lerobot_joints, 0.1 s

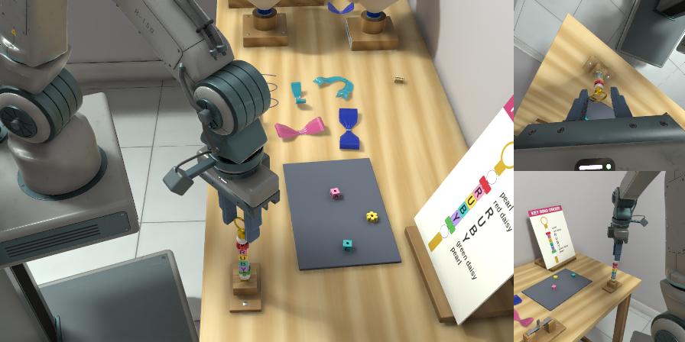R joints 38 13 -20 113 6 55 95, 306 -349 159, 1 0 -100, -42 91 0, 37. Torso joints 439. Camera 166 -871 798, 21 68 -70, 95 -32 -2
{"j1.pos": 37.5, "j2.pos": 13.1, "j3.pos": -20.0, "j4.pos": 112.7, "j5.pos": 5.8, "j6.pos": 55.0, "j7.pos": 94.9, "grip.pos": 33, "t1.pos": 439.4}

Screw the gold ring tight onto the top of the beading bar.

{"j1.pos": 40.9, "j2.pos": 13.0, "j3.pos": -16.3, "j4.pos": 112.4, "j5.pos": 4.8, "j6.pos": 55.2, "j7.pos": 67.3, "grip.pos": 33, "t1.pos": 439.4}
